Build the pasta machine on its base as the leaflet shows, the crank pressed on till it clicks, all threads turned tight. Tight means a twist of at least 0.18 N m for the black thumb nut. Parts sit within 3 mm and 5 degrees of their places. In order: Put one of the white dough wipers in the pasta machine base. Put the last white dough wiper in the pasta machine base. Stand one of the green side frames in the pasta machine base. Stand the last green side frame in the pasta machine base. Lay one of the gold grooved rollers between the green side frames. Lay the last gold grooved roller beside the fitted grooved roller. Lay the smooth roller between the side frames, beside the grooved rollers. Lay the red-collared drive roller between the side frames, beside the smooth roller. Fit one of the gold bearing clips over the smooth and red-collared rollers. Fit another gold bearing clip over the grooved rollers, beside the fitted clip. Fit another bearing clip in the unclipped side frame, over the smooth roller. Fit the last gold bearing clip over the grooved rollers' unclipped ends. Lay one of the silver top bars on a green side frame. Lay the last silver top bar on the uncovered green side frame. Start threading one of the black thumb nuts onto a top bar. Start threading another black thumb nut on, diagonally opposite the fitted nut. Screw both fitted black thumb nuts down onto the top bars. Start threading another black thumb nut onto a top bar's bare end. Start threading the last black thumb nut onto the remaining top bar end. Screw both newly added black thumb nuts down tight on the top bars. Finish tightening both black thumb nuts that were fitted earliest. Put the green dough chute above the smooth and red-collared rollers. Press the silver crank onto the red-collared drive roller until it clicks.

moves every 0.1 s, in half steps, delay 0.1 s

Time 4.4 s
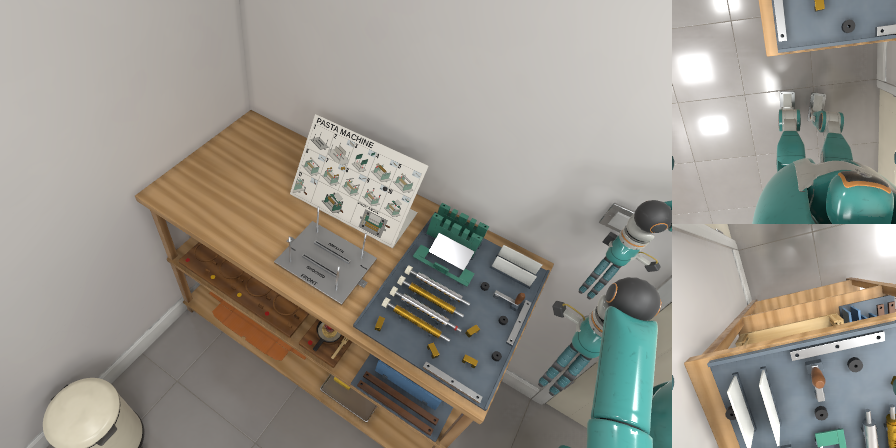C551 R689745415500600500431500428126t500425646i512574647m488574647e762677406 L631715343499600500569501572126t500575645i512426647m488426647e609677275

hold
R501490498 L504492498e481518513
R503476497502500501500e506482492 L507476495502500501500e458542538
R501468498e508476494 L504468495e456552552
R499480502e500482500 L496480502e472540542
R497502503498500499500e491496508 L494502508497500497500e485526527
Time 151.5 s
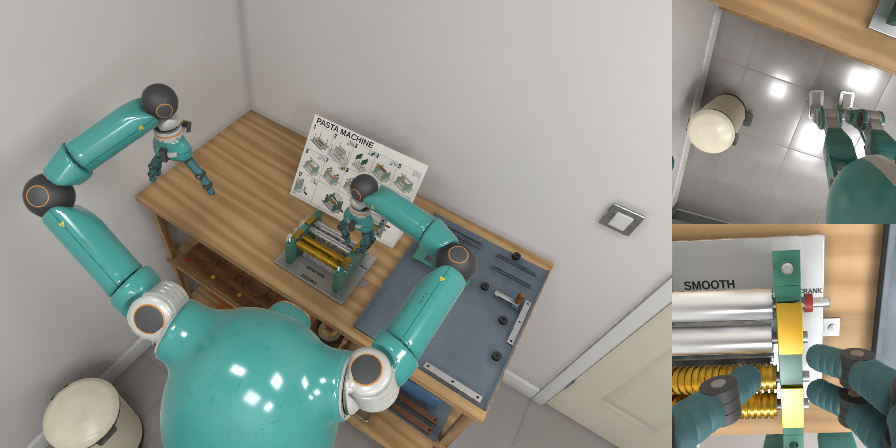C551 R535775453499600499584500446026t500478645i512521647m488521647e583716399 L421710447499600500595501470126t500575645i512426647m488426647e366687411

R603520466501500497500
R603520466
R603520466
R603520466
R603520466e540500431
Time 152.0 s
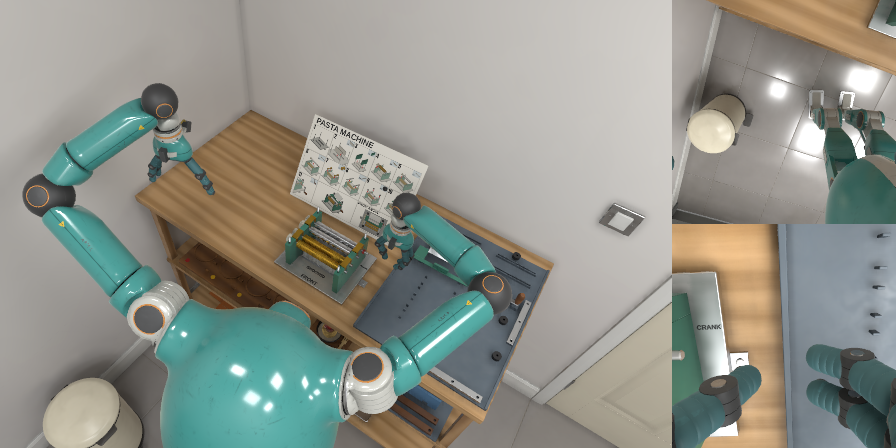C551 R565781442500600499584500446026t500478645i512521647m488521647e602719378 L421710447499600500595501470126t500575645i512426647m488426647e366687411

R603520466e533498435
R601518467e528498439
R603520466
R603520466
R603520466
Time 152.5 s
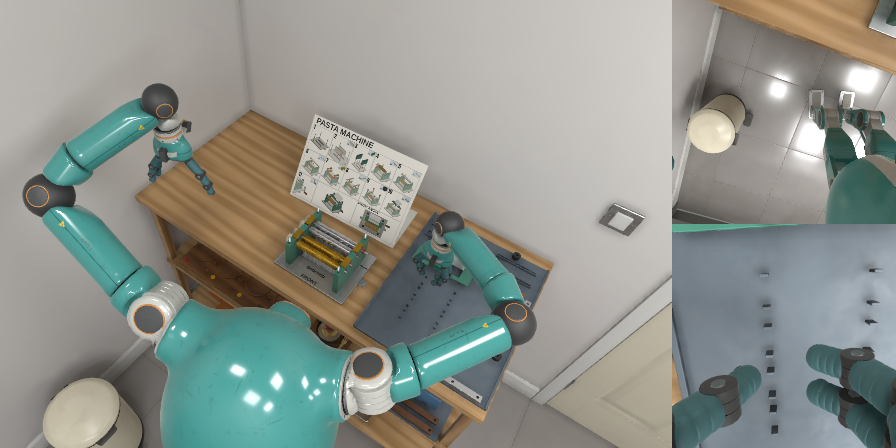C551 R593786433499600499584500446026t500478645i512521647m488521647e610719361 L421710447499600500595501470126t500575645i512426647m488426647e366687411

R603520466
R601518467
R601518467502502499500
R603520466
R603520466
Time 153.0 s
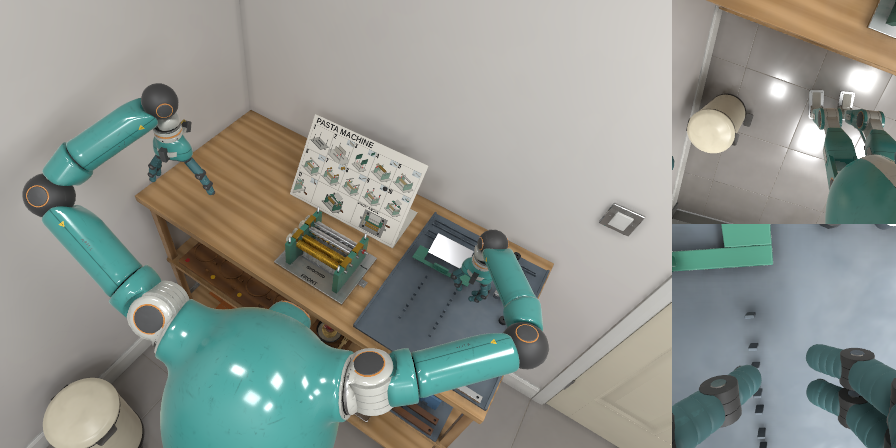C551 R621792424499600500584500445026t500478645i512521647m488521647e613721351 L421710447499600500595501470126t500575645i512426647m488426647e366687411

R603520466
R601520467
R601520467e500510504
R601520467
R589516470
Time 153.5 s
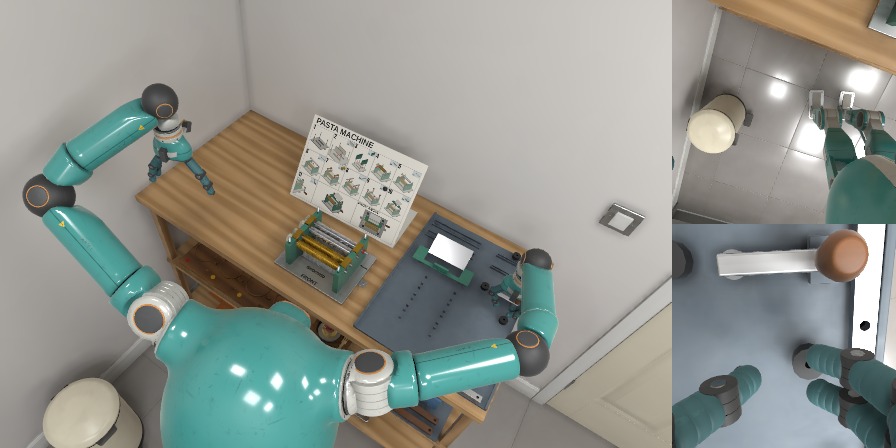C551 R646796416499600500583501445026t500478645i512521647m488521647e614723350 L421710447499600500595501470126t500575645i512426647m488426647e366687411

R571514474
R541506487
R514504496
hold
hold
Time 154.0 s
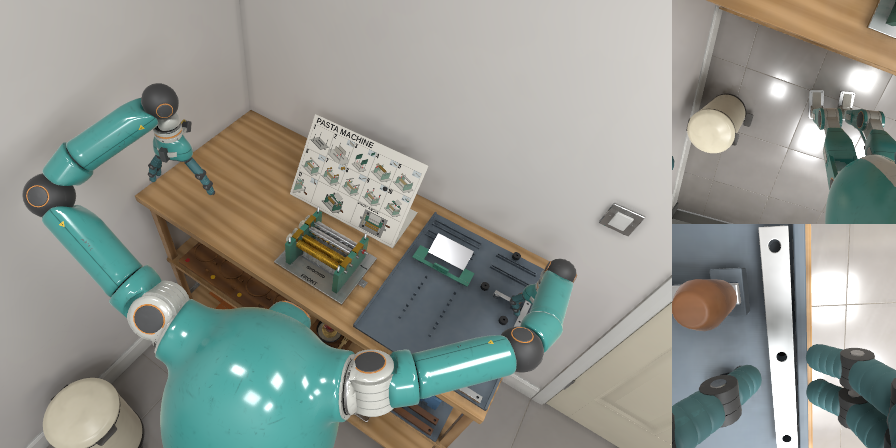C551 R658799411499600500584501445026t500478645i512521647m488521647e613727353 L421710447499600500595501470126t500575645i512426647m488426647e366687411

R502514503t500502500i500498500m500498500
R504528507t500501500
R501530506t500501500m500499500
R498522504t500501500i500498500m500498500
R493510504t500499500i500499500m500499500
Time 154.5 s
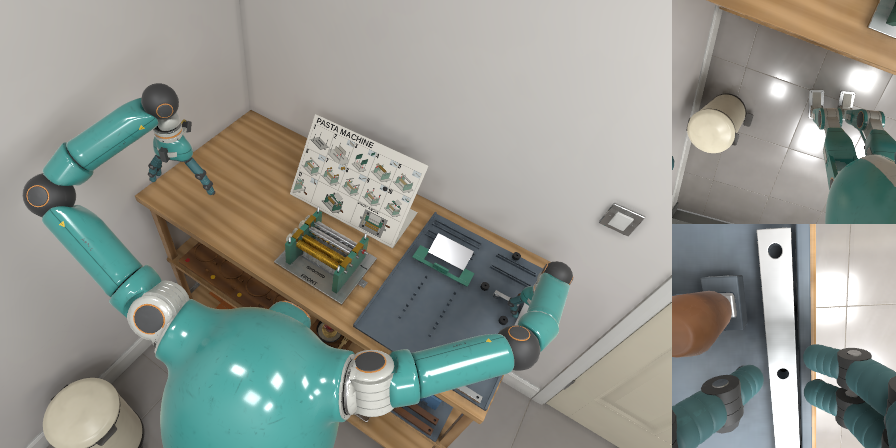C551 R659804412500600500583500445023t500479645i512519647m488519647e613730355 L421710448499600500595501470126t500575645i512426647m488426647e366687411

R488504507t500500501i500501500m500501500
R487502510i500501500m500501500
R487504510t500501500
R487510510
R490512506i500499500
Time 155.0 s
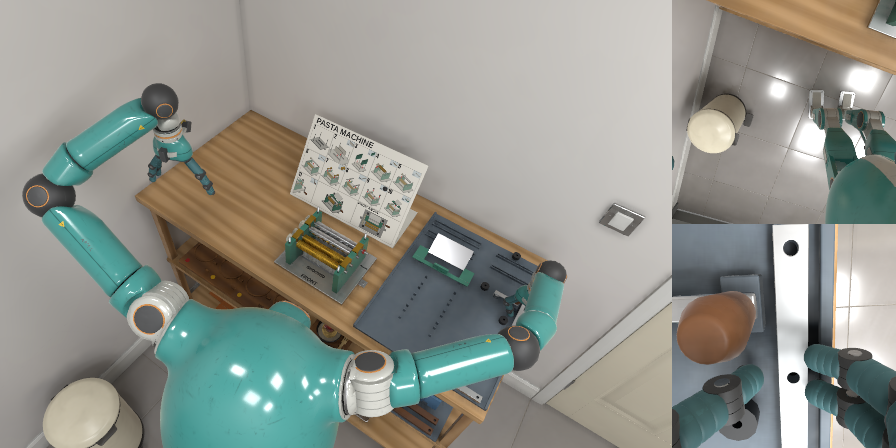C551 R655806415500600500584500445023t500480645i512520647m488520647e613730355 L421710447499600500595501470126t500575645i512426647m488426647e366687411

R495510503m500499500
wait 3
Rt500504500i500499500m500501500
Ri500500501m500501500
Rt500504500i500501500
Rt500504500i500499500
